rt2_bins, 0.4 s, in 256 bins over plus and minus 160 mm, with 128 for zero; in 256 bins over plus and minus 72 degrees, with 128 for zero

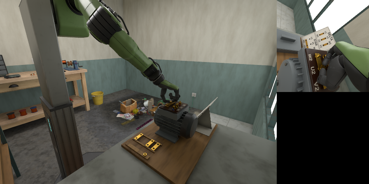R 298 -549 189, -6 -20 -98, 78 -62 8, 2, tips 18 34 105, 19 59 107, 7 43 69, -10 41 61. Base. Camera -271 -861 469, 68 66 -32, 70 -72 -1

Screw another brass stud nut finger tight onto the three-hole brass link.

0 128 129 127 136 118 83 255 128 130 128 128 126 127 128 128 125 128 129 126 128 128 128
